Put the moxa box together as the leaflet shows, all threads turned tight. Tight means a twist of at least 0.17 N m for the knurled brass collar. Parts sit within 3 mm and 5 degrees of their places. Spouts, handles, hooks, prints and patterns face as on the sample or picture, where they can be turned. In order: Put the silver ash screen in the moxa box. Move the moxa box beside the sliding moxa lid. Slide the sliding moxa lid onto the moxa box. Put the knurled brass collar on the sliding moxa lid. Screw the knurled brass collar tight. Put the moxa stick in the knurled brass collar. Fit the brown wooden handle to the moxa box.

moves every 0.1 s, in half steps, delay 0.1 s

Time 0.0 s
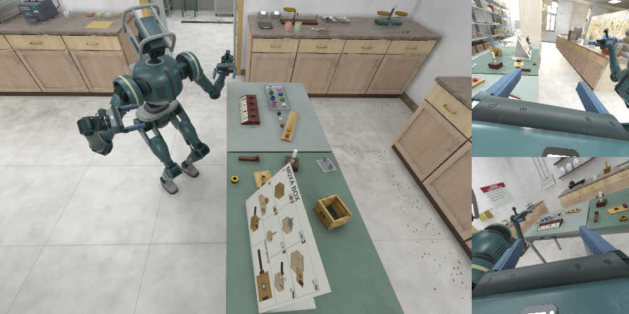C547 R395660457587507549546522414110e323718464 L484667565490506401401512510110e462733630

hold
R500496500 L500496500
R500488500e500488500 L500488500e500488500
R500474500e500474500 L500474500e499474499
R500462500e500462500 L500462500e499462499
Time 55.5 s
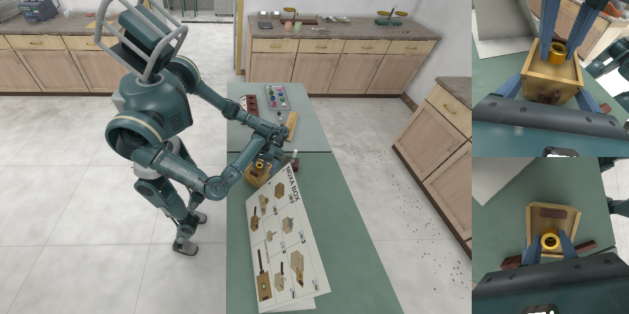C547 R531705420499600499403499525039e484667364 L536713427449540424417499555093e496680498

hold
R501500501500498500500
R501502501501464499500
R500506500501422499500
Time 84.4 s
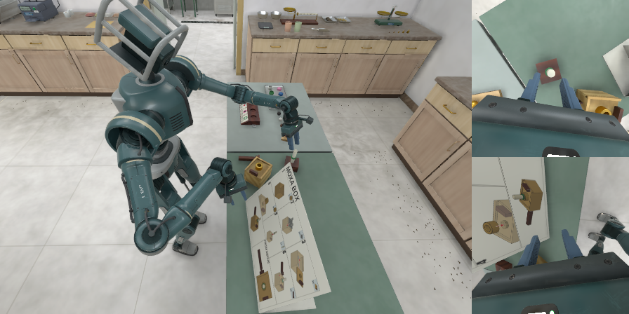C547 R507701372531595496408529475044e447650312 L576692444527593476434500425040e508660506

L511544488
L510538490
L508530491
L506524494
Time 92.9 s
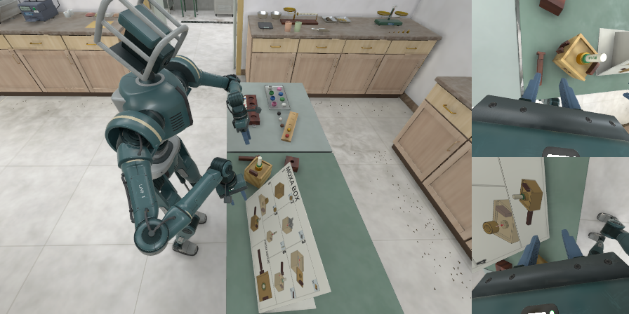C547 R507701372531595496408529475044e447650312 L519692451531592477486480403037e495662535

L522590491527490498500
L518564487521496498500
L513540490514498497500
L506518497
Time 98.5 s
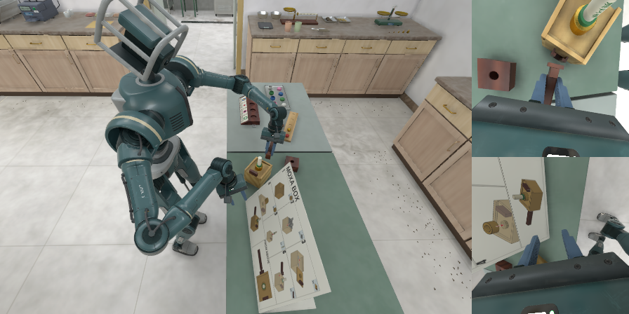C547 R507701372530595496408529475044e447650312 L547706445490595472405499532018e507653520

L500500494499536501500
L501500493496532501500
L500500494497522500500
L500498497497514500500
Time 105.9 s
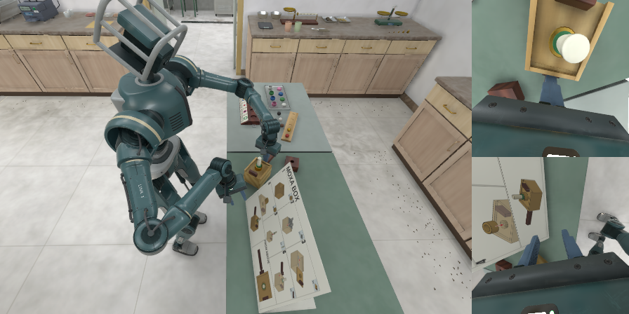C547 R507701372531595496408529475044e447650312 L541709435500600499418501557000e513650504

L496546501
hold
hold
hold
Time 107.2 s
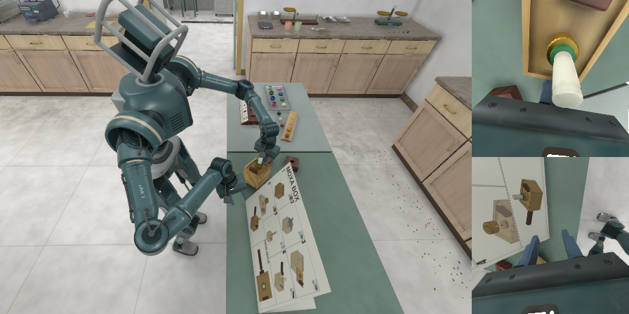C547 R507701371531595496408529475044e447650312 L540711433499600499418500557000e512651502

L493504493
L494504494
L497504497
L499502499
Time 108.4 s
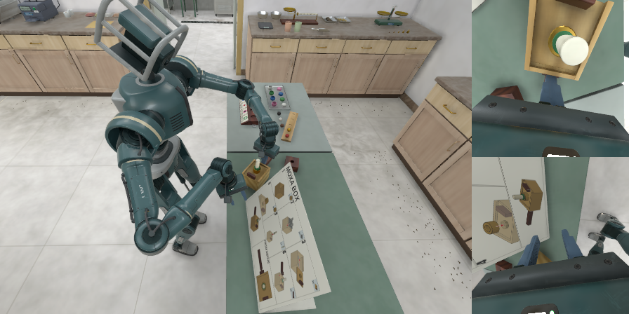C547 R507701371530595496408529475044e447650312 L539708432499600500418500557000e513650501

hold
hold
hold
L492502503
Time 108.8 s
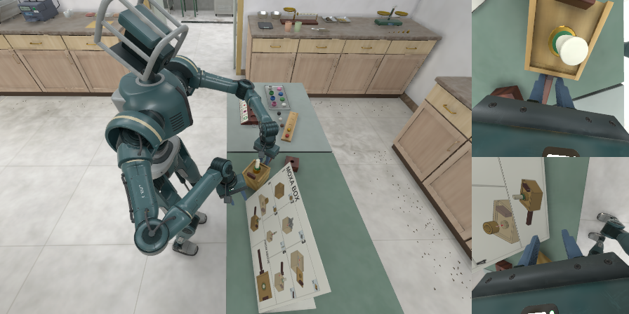C547 R507701371530595496408529475044e447650312 L539708432499600500418500557022e513650501

L485504507
L480506509
L485506507
L492508503
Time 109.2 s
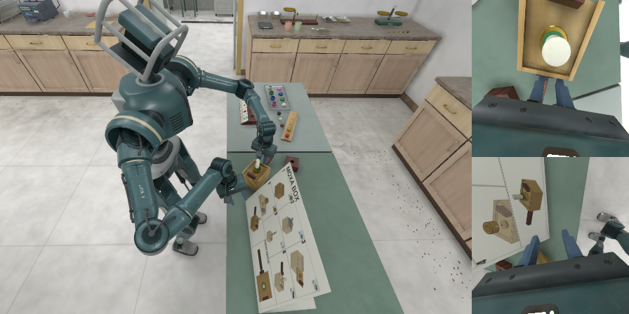C547 R507701372530595496408529475044e447650312 L536709433499600500418500557022e513650503

L497510500
L499514501
L497518503
L497526503
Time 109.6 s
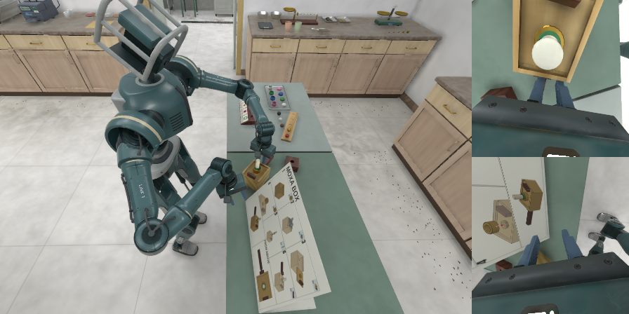C547 R507701372531595496408529475044e447650312 L535710433500600499418500557022e512651504

L496532504
L494538506
L494542506
L494542506
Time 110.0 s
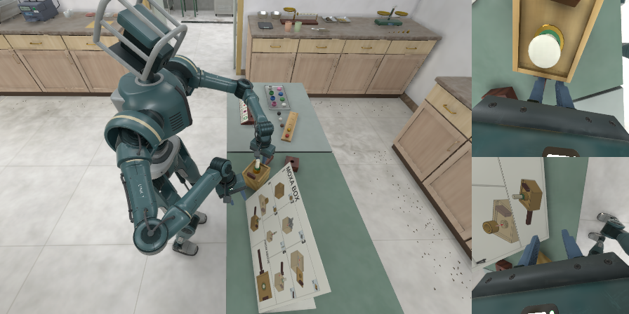C547 R507701372531595496408529475044e447650312 L535710433502600498418503557022e512651505

L494540506
L496530504
L496520504
L496510501
L499500501
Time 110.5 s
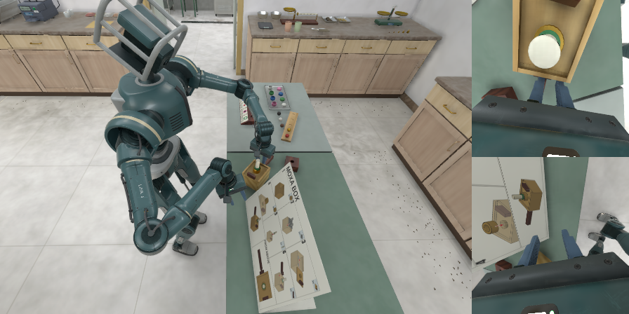C547 R507702372531595496408529475044e447650312 L535710433501600498418502557022e512651505

L499492501
L501486501
hold
L500496500
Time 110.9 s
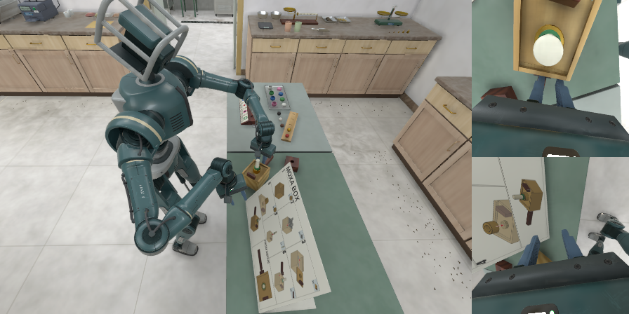C547 R507701372530595496408529475044e447650312 L535709433499600500418500557022e512650504

hold
hold
L501492501500500500540
L504480504500500500540
L506462511499500499540
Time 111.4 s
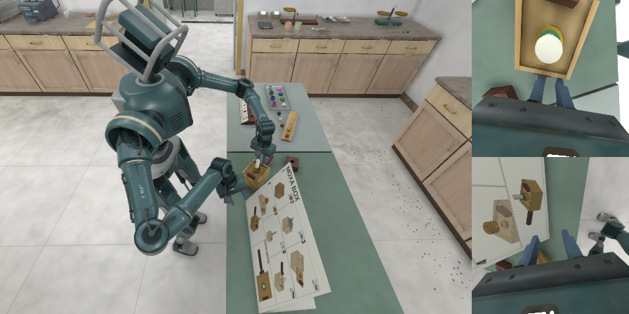C547 R507701371530595496408529475044e447650312 L535708433499600500418500557023e513650504

L505446518499500496540
L499436530494500489539
L489434540490500485500
L483432550485500478500
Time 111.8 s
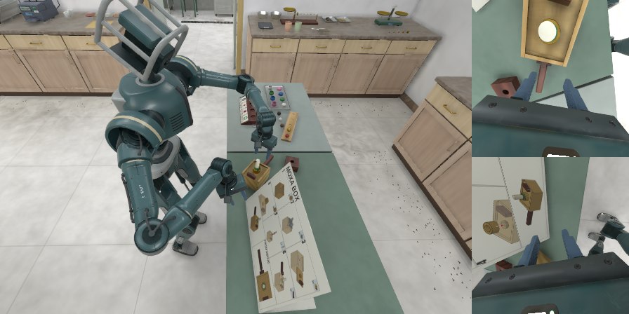C547 R507701371530595497408529475044e447650312 L536697437503600498418504557059e513645509

L478434551484500473500
L478438548484498476500
L482448541488500480500
L488464530491500486500
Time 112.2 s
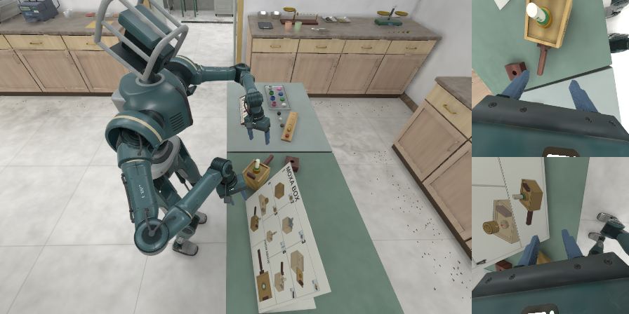C547 R507701372530595497408529475044e447650312 L532683447520597487420524555080e508640527

L492478517494500492500
hold
hold
L500500500
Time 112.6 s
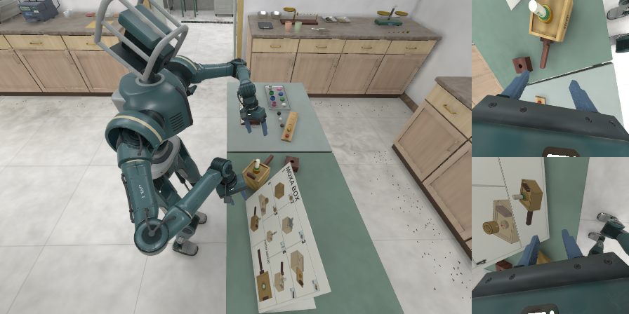C547 R507701372530595496408529475044e447650312 L530678452528594483423533554080e505638534

hold
L500500500
hold
hold
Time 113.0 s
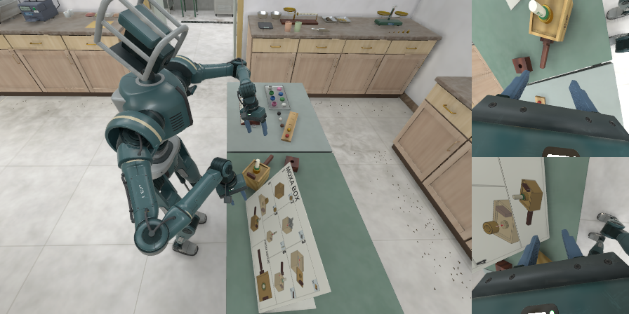C547 R507701372530595496408529475044e447650312 L530678452527595483422532554080e505638534

hold
hold
hold
hold
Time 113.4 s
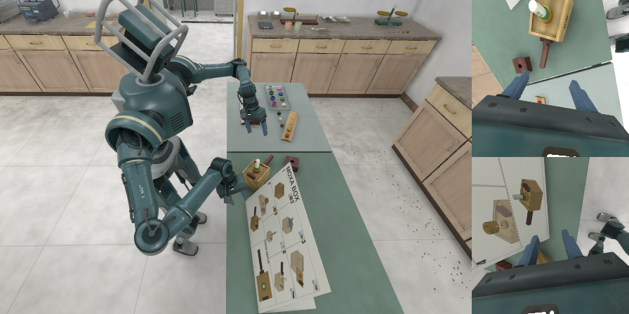C547 R507701372530595496408529475044e447650312 L530678452527595483422532554080e505638534

hold
hold
hold
hold
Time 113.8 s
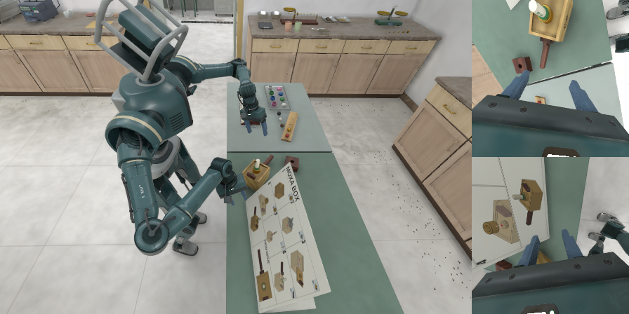C547 R507701372530595496408529475044e447650312 L530678452527595483422532554080e505638534

done
